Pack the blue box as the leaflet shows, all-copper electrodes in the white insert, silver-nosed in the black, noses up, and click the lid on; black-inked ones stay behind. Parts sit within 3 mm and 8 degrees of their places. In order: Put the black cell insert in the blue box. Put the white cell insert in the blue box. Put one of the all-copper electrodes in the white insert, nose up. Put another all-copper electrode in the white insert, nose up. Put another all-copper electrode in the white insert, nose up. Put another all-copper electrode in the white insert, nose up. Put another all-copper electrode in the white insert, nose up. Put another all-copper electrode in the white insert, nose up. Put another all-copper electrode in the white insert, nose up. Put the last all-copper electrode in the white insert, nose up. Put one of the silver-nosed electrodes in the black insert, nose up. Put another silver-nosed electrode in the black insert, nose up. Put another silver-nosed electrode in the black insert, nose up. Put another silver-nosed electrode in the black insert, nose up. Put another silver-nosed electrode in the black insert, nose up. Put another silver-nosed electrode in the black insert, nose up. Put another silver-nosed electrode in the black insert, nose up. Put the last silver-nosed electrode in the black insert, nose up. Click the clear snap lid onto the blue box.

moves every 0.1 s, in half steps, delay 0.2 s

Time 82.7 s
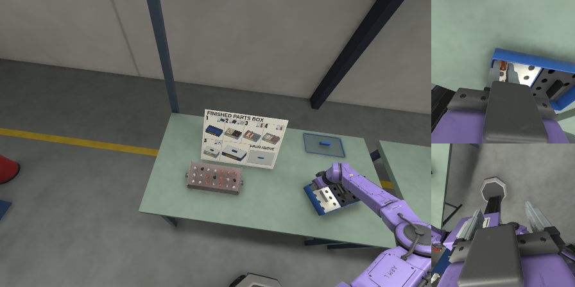C558 R700592153500600500555500417094e678580084 L639722324500600500595500530018e634621254

L395436513509508501500e483444493
L375452515509508501500e477452503
L365466517511510502500e471458513
L363472517511510502500e468464519
L362476515512510503500
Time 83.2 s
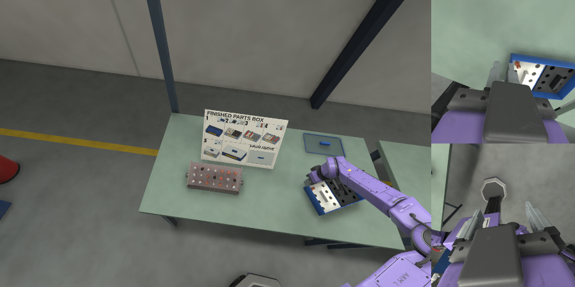C558 R700592153500600500555500417094e678580084 L619709326500600506597498526018e630610253

L363476513512510503500
L362478510512510503500
L361478509512510503500e449470533
L360480506513510501500e445472535
L360482506515510502500e439474536
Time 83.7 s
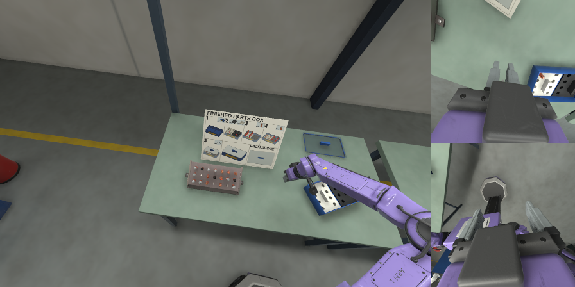C558 R700592153500600500555500417094e678580084 L591704329500599515598497518018e621602259

L359484504515512502500e431472536
L361486500515512502500e423474536
L360488495517512503504e417476535
L359492492517512503500e411478534
L360494486519514504500e406480531
